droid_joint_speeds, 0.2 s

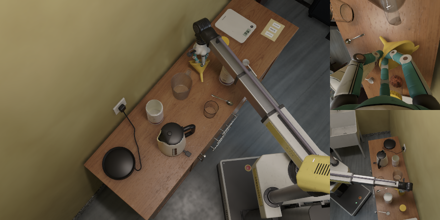R joints -27 202 206 8 -109 25, 721 378 135, -34 -3 -94, 94 6 -34, 0, tips 0 -13 146, 7 2 146, -4 1 146. Torso joints 687. Camera -104 641 1721, 34 -2 -94, -10 -99 -2

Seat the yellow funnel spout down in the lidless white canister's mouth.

[0.01, 0.006, 0.006, 0.03, -0.06, 0.00, 0.99, 0.000, 0.000, 0.000, 0.000, 0.000, 0.000, 0.000, 0.000, 0.000, 0.100]
